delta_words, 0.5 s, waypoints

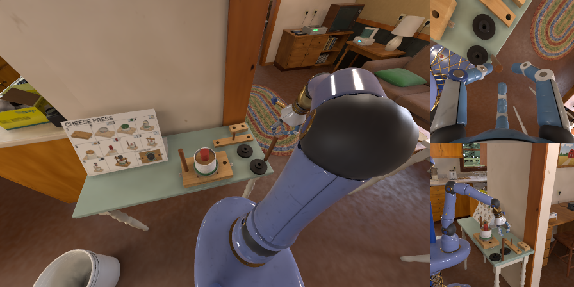R 293 454 463, -4 95 30, 94 -6 33, 40, tips 0 -28 147, 24 14 147, -24 14 146. Base. Camera 716, 0 77 64, 100 0 0

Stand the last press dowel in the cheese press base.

R right 2 down 9 cw 9 tipright 6 open 1t500500500i500500500m500500500
